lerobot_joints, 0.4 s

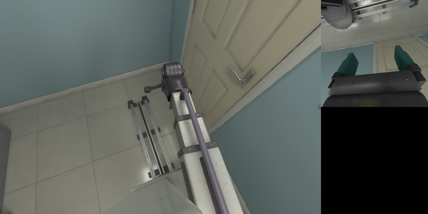R joints -81 67 67 0 -90 81, 132 527 1101, 0 0 -100, 0 100 0, 94. Torso joints 814. Base. Camera -24 228 1673, 15 41 -90, 94 -35 0
{"j1.pos": -81.1, "j2.pos": 66.5, "j3.pos": 66.5, "j4.pos": 0.0, "j5.pos": -90.0, "j6.pos": 81.1, "grip.pos": 100, "t1.pos": 813.7, "forward.pos": 0.0, "left.pos": 0.0, "turn_left.pos": 0.0}

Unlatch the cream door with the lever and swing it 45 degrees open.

{"j1.pos": -81.1, "j2.pos": 66.6, "j3.pos": 66.5, "j4.pos": 0.0, "j5.pos": -90.0, "j6.pos": 81.1, "grip.pos": 100, "t1.pos": 766.1, "forward.pos": 0.0, "left.pos": 0.0, "turn_left.pos": 0.0}
